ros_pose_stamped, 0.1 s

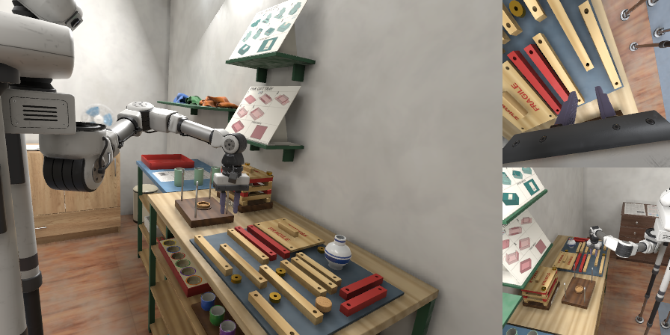R 669 -10 145, 0 1 -100, -97 25 0, 34. Base. Camera 216 -773 490, 56 80 -21, 83 -55 9
pose: {position: {x: 0.6692, y: -0.0096, z: 0.1451}, orientation: {x: -0.610, y: 0.792, z: 0.004, w: 0.001}}
gripper: {position: 0.0336}
base: {forward: 0.0000, left: 0.0000, turn_left: 0.000}

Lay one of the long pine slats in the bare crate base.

pose: {position: {x: 0.6602, y: -0.0614, z: 0.1260}, orientation: {x: -0.661, y: 0.750, z: -0.001, w: 0.000}}
base: {forward: -0.0002, left: 0.0000, turn_left: 0.000}
